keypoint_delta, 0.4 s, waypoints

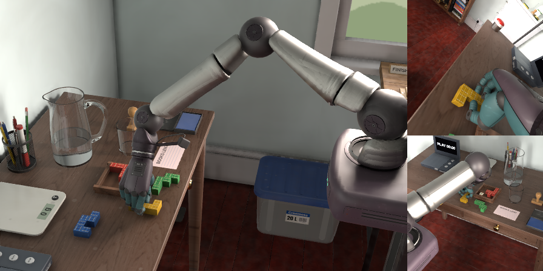R -132 970 1111, 0 100 0, -21 0 -98, 7, tips 18 31 106, 18 61 108, 6 43 71, -10 40 63, -21 39 57. Camera 977, 1 55 83, 100 -3 0

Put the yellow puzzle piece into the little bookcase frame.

R499462501500499494502499507t499506498i502492497m500500495r500500495l501501497
